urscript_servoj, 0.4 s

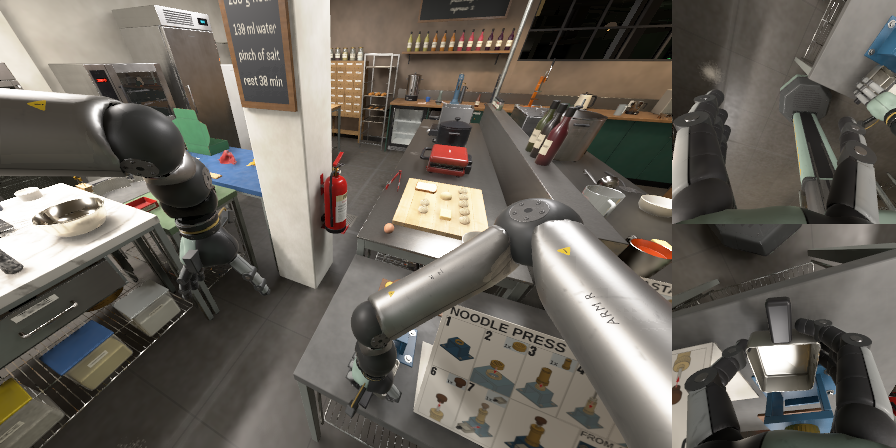R joints 97 8 -126 120 -62 -16 137, 371 -65 44, 12 -7 -99, 48 88 -1, 74, tips 0 -48 145, 23 21 144, 0 44 147, -23 44 147. L joints -31 134 49 128 -72 33 -108, 415 253 344, 0 0 -100, 0 -100 0, 126, tips 0 76 145, 23 -74 147, 0 -74 147, -23 -74 147. Torso joints 774. Base. Camera 142 9 716, 80 7 -59, 8 -100 0
servoj([1.6954, 0.1410, -2.2035, 2.1026, -1.0743, -0.2789, 2.3913]) # right
rq_move(104) # right
set_thumb([0.000, -0.048, 0.145]) # right
set_index([0.023, 0.021, 0.144]) # right
set_middle([0.000, 0.044, 0.147]) # right
set_ring([-0.023, 0.044, 0.147]) # right
servoj([-0.5400, 2.3308, 0.8582, 2.2308, -1.2587, 0.5805, -1.8772]) # left
rq_move(0) # left
set_thumb([0.000, 0.076, 0.145]) # left
set_index([0.023, -0.074, 0.147]) # left
set_middle([0.000, -0.074, 0.147]) # left
set_ring([-0.023, -0.074, 0.147]) # left
set_torso([0.774])
set_base([0.000, 0.000, 0.0000])

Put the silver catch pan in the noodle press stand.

servoj([1.6802, 0.1717, -2.2264, 2.0417, -1.0383, -0.2993, 2.2890]) # right
rq_move(135) # right
set_thumb([0.000, -0.017, 0.139]) # right
set_middle([0.000, 0.019, 0.143]) # right
set_ring([-0.023, 0.020, 0.143]) # right
servoj([-0.5395, 2.3299, 0.8580, 2.2317, -1.2588, 0.5802, -1.8772]) # left
set_base([0.000, 0.000, 0.0002])
